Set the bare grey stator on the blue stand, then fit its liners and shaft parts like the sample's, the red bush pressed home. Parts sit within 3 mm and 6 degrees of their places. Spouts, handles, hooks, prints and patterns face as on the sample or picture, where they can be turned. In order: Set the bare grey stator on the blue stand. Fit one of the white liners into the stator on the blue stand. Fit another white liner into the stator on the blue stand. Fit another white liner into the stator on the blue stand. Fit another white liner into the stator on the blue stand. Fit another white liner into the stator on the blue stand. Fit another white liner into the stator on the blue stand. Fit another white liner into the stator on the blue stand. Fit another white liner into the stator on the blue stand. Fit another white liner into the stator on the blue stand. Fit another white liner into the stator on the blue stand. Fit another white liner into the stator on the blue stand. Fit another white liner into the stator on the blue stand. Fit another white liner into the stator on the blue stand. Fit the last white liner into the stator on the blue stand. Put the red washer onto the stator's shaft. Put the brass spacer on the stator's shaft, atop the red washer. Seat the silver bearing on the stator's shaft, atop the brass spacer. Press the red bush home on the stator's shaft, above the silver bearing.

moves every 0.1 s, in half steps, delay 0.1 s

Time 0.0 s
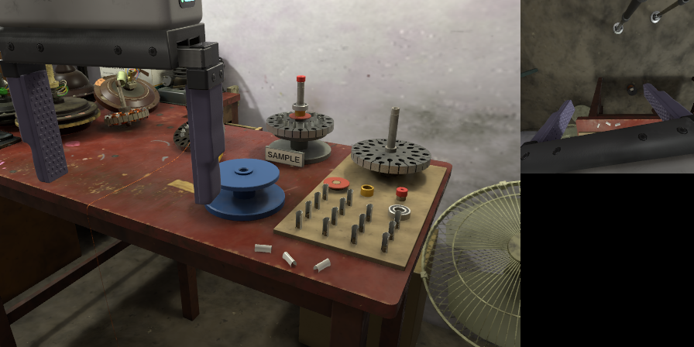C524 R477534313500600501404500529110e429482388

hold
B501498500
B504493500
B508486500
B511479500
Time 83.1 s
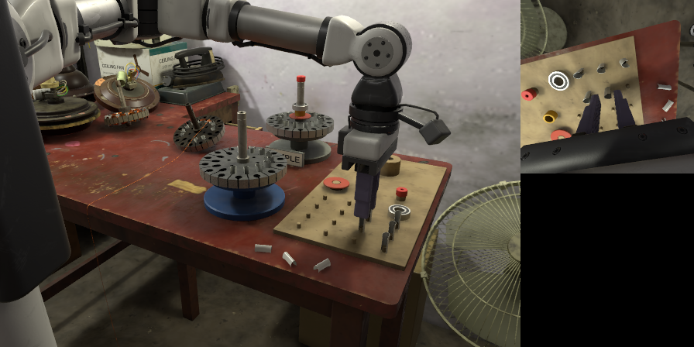C524 R537581386499600501451500413022e453508415

R497516500
hold
R500500500
hold
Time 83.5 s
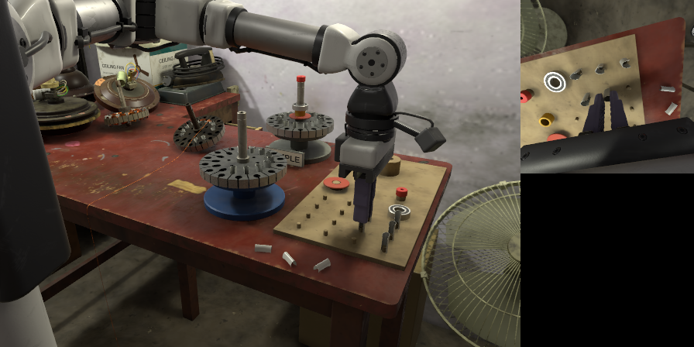C524 R536583386500600500451500413010e452509415

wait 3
R500486500
R497468500
R485440504500502500500
R470420507500504500500
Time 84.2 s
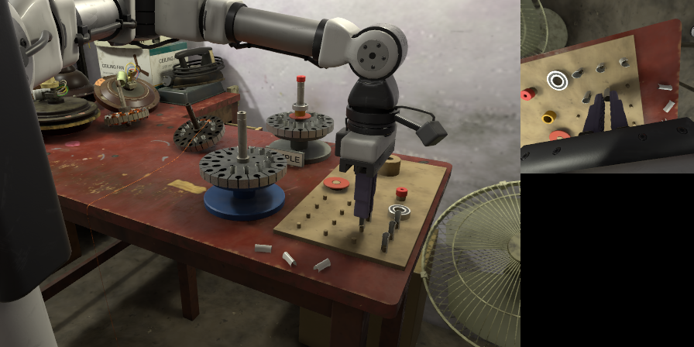C524 R536580386500600500451500413010e451507415

R445420514500506500500
R426434520499508502500
R408460527499510502500
R399484529500512500500
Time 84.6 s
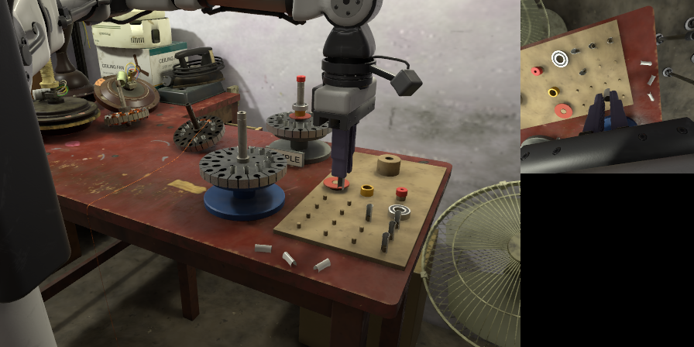C524 R526564389500600500447500415010e439499415

R393496533500512500500
R395500534499512502500
R397502535499512502500
R401502536500512500500
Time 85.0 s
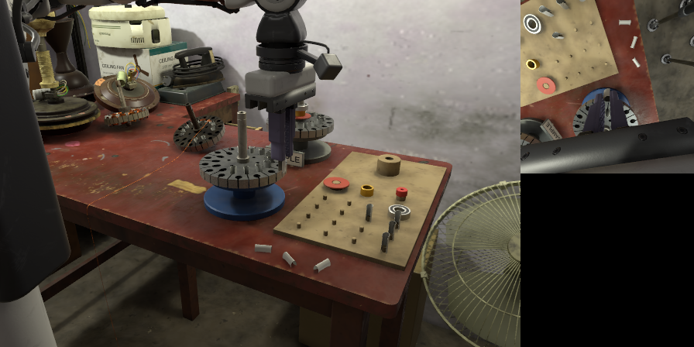C524 R504562396501600500440500420010e414498411

R413500537500510500500
R432502534502508501500
R460506530500506503500
R482510524499504502500
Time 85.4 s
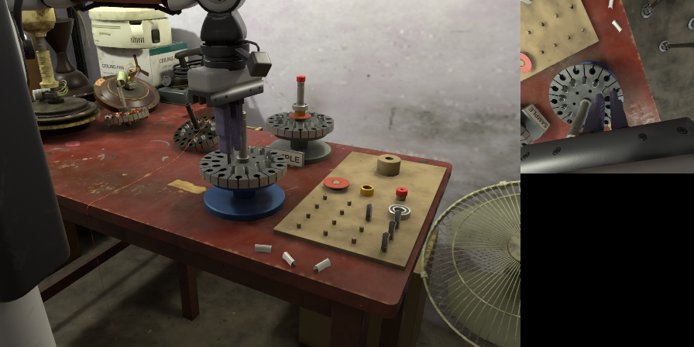C524 R485562404501600500434501425010e394500402

R495512514
R499514504
R500512500
hold
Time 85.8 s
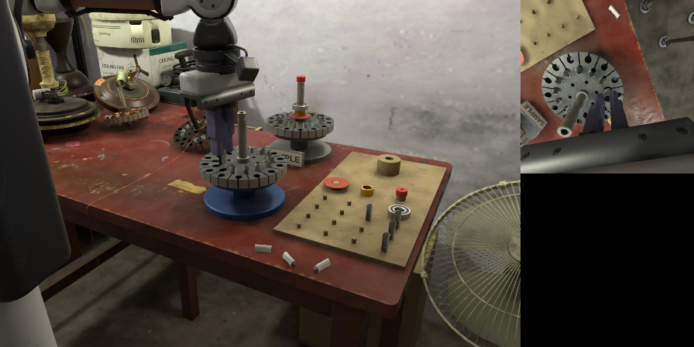C524 R483564407500600499432500426010e392501401

R500502500
hold
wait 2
R500500500498500499500
R500502500
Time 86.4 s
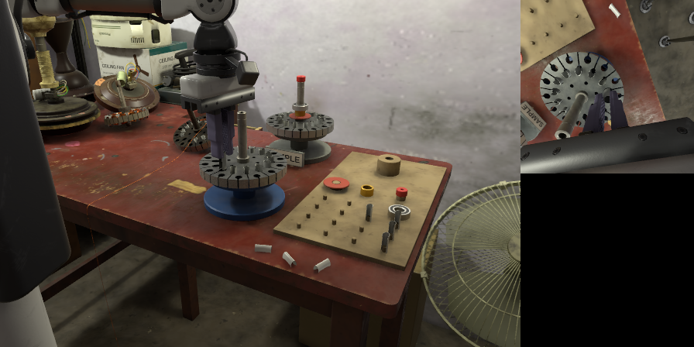C524 R483565407500600500432500426010e392502401

R500504500
R500508500
R500508500
R500510500
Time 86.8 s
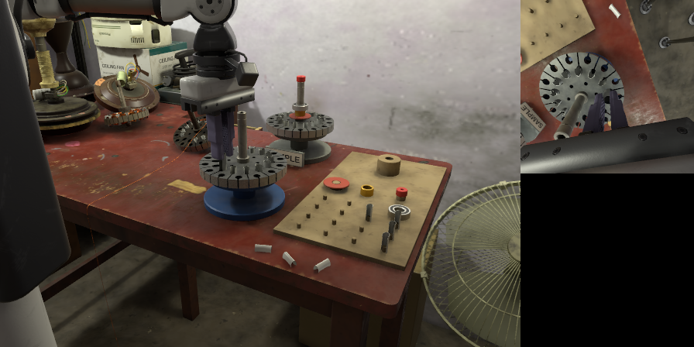C524 R483566407501600499432500426010e392503401

R500510500
R500510500
R500510500
R500512500
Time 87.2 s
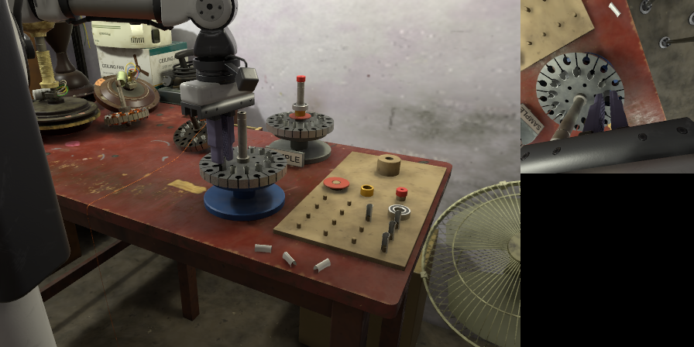C524 R483568407501600499432500426010e392503401

R500512500
R502512501
R502512501
R500510500500500500512
